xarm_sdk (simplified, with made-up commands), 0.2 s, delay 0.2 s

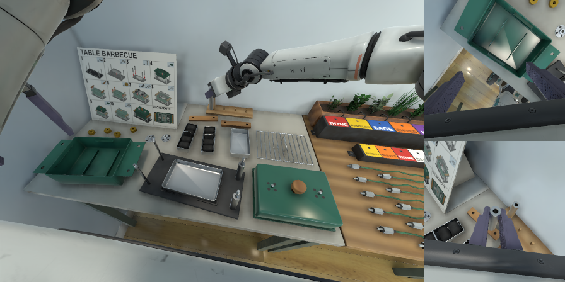R 667 100 951, 52 52 -68, 71 -71 0, 19. L 300 471 1014, 0 0 -100, 77 -64 0, 128. Base. Head 9 51. Camera 145 12 1299, 62 10 -77, 16 -99 0
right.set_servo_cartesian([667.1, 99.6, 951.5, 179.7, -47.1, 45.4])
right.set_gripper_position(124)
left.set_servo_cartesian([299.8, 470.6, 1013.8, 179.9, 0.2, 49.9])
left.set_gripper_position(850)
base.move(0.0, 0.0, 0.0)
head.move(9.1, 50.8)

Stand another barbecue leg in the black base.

right.set_servo_cartesian([570.9, 158.2, 988.2, 180.2, -47.0, 62.4])
right.set_gripper_position(1)
left.set_servo_cartesian([299.8, 470.5, 1013.9, 179.9, 0.1, 49.9])
base.move(-0.2, 0.0, 0.0)
